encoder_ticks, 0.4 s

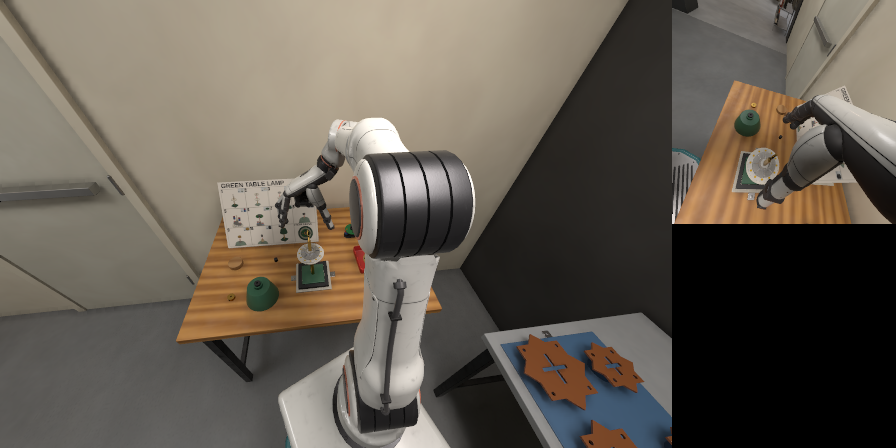R joints 23 7 102 10 86 -104, 531 -63 302, -18 5 -98, 66 75 -9, 136, tips 22 -15 175, 34 148 177, 9 146 178, -14 57 94, -30 55 84. Torso joints 485. Camera 14 115 797, 64 -36 -68, -49 -87 0
2310,2127,3207,2164,3021,860,136,22,-15,175,34,148,177,9,146,178,-14,57,94,-30,55,84,485

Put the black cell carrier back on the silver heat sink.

2323,2139,3175,2152,3054,829,128,21,-3,176,34,140,178,9,139,177,-14,57,94,-30,55,84,485
